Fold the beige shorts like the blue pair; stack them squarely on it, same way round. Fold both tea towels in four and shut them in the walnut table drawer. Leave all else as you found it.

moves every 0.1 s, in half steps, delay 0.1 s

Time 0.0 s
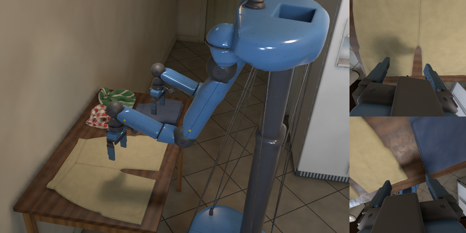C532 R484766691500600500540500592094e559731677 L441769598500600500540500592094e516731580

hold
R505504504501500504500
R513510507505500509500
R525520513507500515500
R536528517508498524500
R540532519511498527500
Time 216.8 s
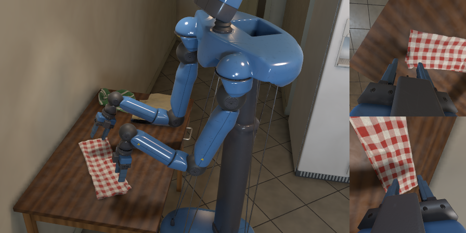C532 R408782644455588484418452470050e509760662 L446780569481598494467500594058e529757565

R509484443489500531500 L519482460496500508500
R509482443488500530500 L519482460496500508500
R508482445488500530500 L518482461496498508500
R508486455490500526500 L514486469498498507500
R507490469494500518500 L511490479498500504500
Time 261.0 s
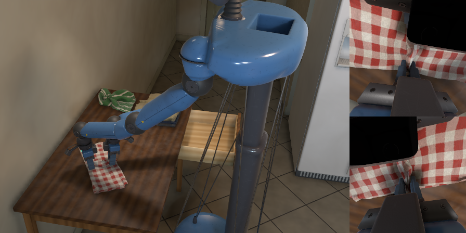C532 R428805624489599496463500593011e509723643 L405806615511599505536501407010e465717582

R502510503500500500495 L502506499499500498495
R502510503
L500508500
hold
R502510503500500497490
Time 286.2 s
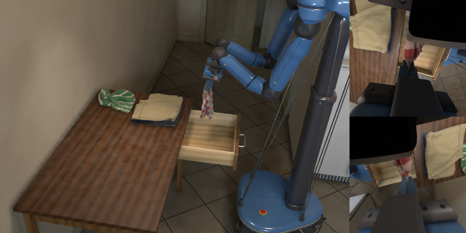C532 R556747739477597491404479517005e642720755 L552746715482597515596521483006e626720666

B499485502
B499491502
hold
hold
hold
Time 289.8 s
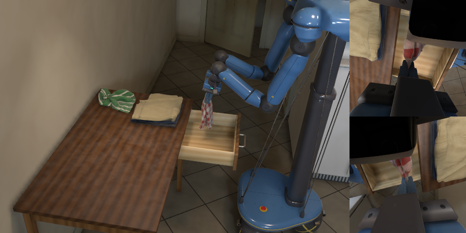C532 R557769744477597491404479516005e643743762 L553769719482597516596521484006e628743673

hold
R496508508 L496508508
R489518516501500502500 L489518516500500503500
R481526525501500504500 L480526523499500506500
R475532532502500506500 L475532530501500507500
R470534533502502506500 L471534531501502507500
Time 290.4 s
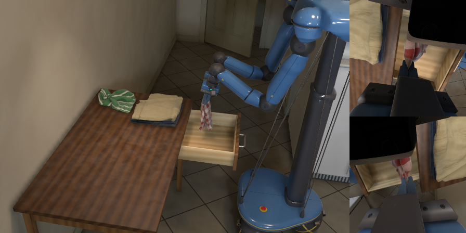C532 R554774748475597492404477517005e644743763 L550774723479597515596523484006e627742674

R468530527504502505500 L467530526499502506500
R464528525505500506500 L462528522501500507500
R462526522503500508500 L459526519499500508500
R459524522503500510500 L458524518499500508500
R458520520505500509500 L457520516500498510500
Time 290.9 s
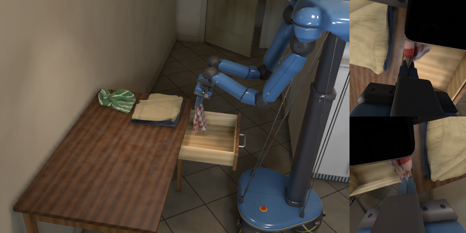C532 R544782755470595495406471517005e641742764 L540782730473595515594529483006e622740678

R464516515503500508500 L464514513502498509500
R474510512502500506500 L475510510499500506500
R488504507 L487504503
R497500502 L497500500
L502498499501500502500
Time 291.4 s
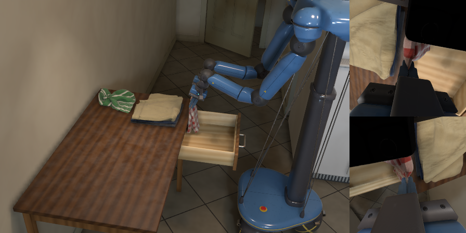C532 R537786759465594497407466516005e637741765 L532785732468594514593534483006e618738681

hold
hold
L500500500
R500500497
hold
hold
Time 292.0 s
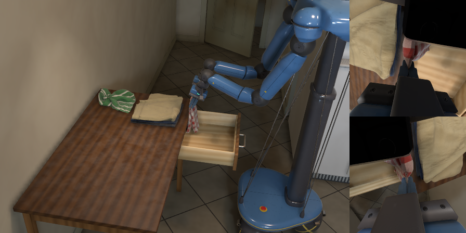C532 R537785759465594497407466516005e637741765 L532785732468594515592534483006e618738681

hold
hold
hold
hold
hold
R500500500
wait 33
R494510502501500502500 L493510501
R486520505501500504500 L487522500500500503500
R488530504501502507500 L487530500501500504500
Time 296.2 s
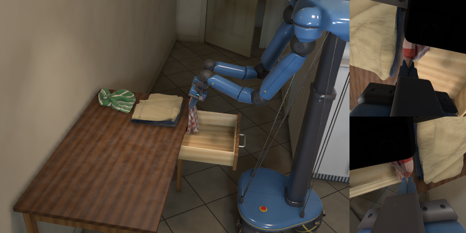C532 R536787759465593498408465516005e636741765 L531787732468593515592535483006e618738681

R496534501 L496534498501500504500
R516532498501500504500 L515532496
R535524496 L534524494501500502500
R544514494 L545514493
R547510492 L549510492
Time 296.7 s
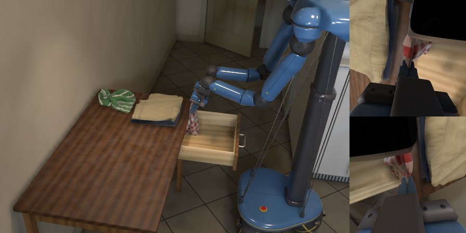C532 R540795759461592498409462517005e641742765 L535795732465593515591537484006e621740679

R547510492 L547510492
R545512493500500497500 L544512491
R544516494 L542514492499500498500
R542518495500500497500 L542518492499500496500
R541520494500500497500 L542522492
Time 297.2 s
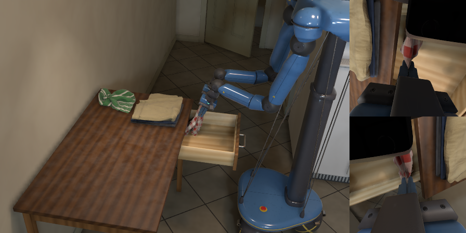C532 R552799756462593498409463517005e653745765 L547799729466593515592536483006e631743674

R539522492 L541522494500500497500
R534520494499498498500 L534518494
R523514497499498498500 L522514496500500497500
R512506499 L510508500
L503502500
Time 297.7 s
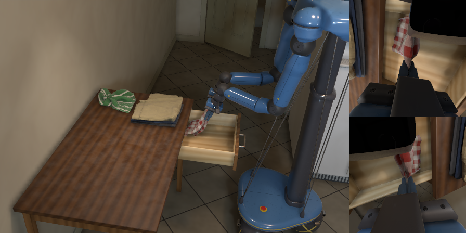C532 R561804755464593497408465517005e661746766 L556804728468594515593534484006e638745670

hold
hold
hold
hold
hold
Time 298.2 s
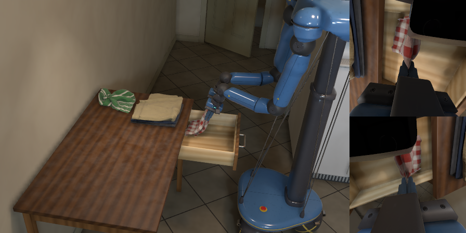C532 R561804755464593497408465517005e661746766 L556804728468594515593534484006e638745670

hold
hold
L502500499
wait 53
R507506499500500497500 L509504498499500498500
R516512498 L518510496
